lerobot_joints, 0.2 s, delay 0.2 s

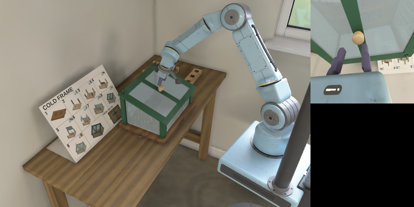R joints 12 37 24 101 -36 34 7, 630 56 220, 30 6 -95, -21 98 -1, 42. Torso joints 586. Base. Camera -173 989 1018, 53 -59 -60, -75 -66 -1
{"j1.pos": 12.1, "j2.pos": 36.9, "j3.pos": 24.4, "j4.pos": 101.3, "j5.pos": -35.8, "j6.pos": 33.7, "j7.pos": 7.2, "grip.pos": 58, "t1.pos": 586.0, "forward.pos": 0.0, "left.pos": 0.0, "turn_left.pos": 0.0}

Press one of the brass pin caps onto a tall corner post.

{"j1.pos": 22.5, "j2.pos": 42.1, "j3.pos": 27.9, "j4.pos": 90.4, "j5.pos": -34.8, "j6.pos": 41.6, "j7.pos": -8.9, "grip.pos": 46, "t1.pos": 586.0, "forward.pos": 0.1, "left.pos": 0.1, "turn_left.pos": 0.0}
